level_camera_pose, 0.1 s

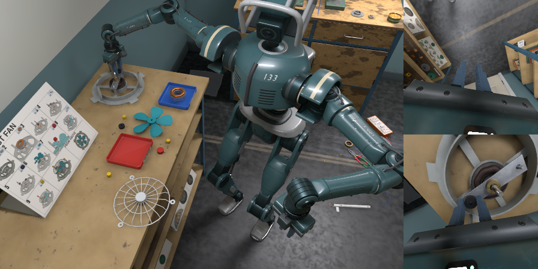R -434 995 1310, 0 100 0, -47 0 -88, 26. L 237 916 425, 0 100 0, 59 0 -81, 20. Base. Camera 1065, -1 75 66, 100 2 0
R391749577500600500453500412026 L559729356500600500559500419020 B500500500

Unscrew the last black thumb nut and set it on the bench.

R391749577500600500472500404041
